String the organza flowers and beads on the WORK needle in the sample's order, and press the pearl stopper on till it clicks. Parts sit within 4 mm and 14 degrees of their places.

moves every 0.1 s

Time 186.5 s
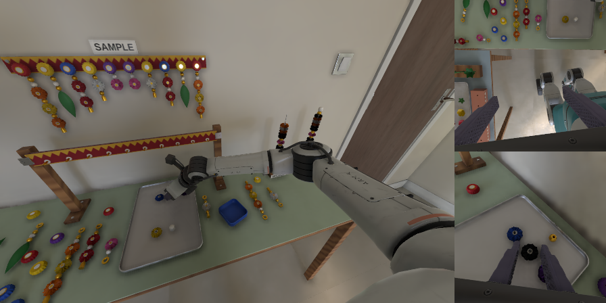C534 R440623357444577531549500587039e551556325 L419535241500600500590500544128e394490173 E474533

R500500501500500500497
hold
R500500500500500500497
hold
hold
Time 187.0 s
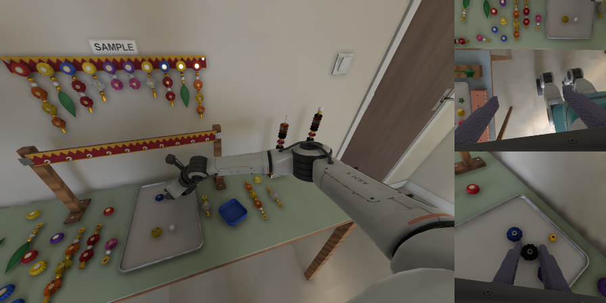C534 R440623357444577531549500587035e551556325 L419535241500600500590500544128e394490173 E474533

hold
hold
R500492500
R502483499
R511472494
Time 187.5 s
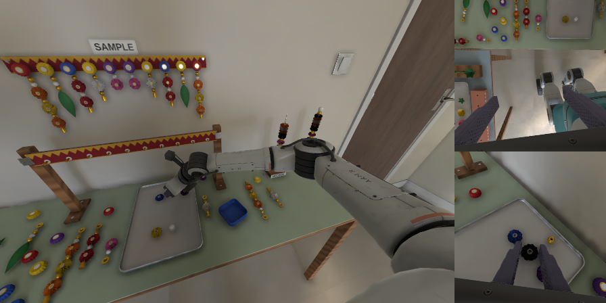C534 R441618357444577531549500587035e552554325 L419535241500600500590500544128e394490173 E474533

R522465489
R532464489500502500500e532477502
R539468491500505500500
R543471495500508500500
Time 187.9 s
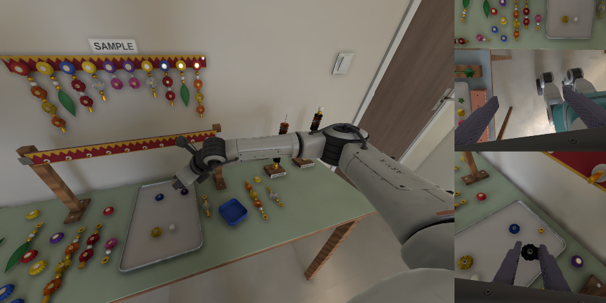C534 R456603353445576535554500584035e566545326 L419535241500600500590500544128e394489173 E474533

R545472498500509499500
R546474499499510499500
R546475501499511500500
R546475504500512500500
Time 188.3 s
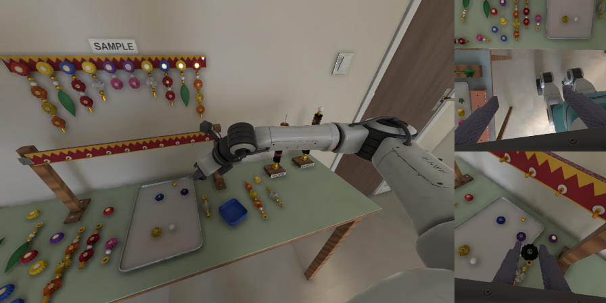C534 R476591353451576543566500575035e582540322 L419535241500600500590500544128e394489173 E474533

R547475505500512499500
R547475507499512499500
R546474509499512500500
R545474511500512500500
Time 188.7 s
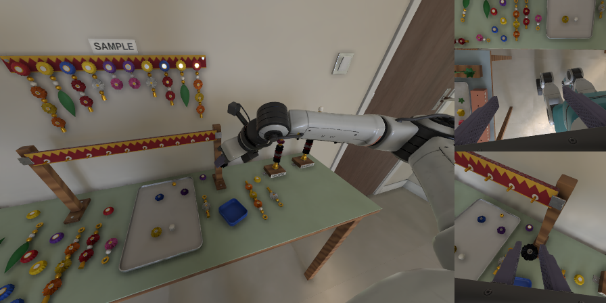C534 R497579356460576551579501562035e597536315 L419535241500600500590500544128e394489173 E474533

R544474513500512499500
R544474515500512499500
R543473517500512500500e519493484
R542473518500512500500e515492486
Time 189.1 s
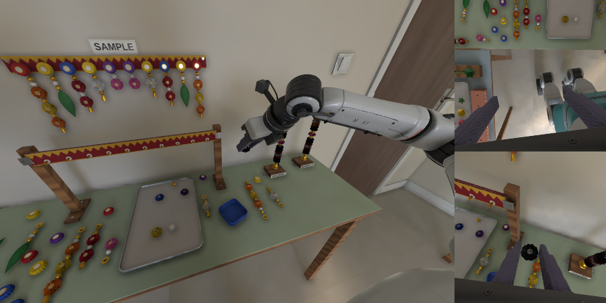C534 R514569362469576556588500548035e607534308 L419535241500600500590500544128e394489173 E474533

R541473520500512499500
R540474521500512499500
R539474523500512500500
R539474525500512500500
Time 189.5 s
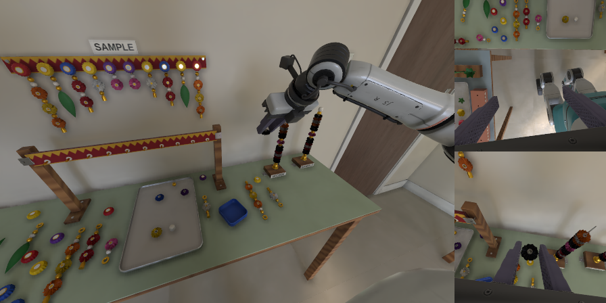C534 R534556373481577561596501529035e611532304 L419535241500600500590500544128e394490173 E474533

R538474527500512500500
R536476529500511500500
R535479532500510499500
R534485535501508499500
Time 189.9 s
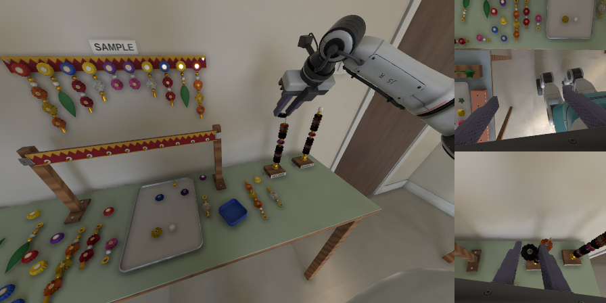C534 R548547385490577563599500515035e610530304 L419535241500600500590500544128e394490173 E474533

R529491536501505500500
R521497529501503500500
R512500519
R505500509
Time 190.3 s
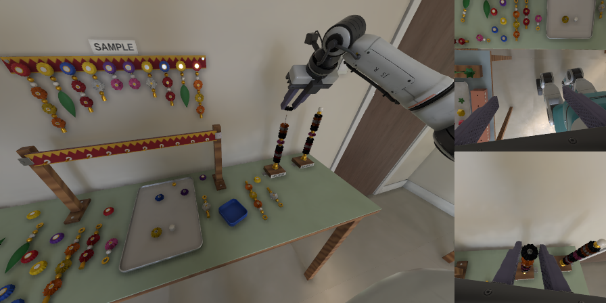C534 R558545397493577563599501510035e607530306 L419535241500600500590500544128e394490173 E474533

R501500503
hold
hold
hold
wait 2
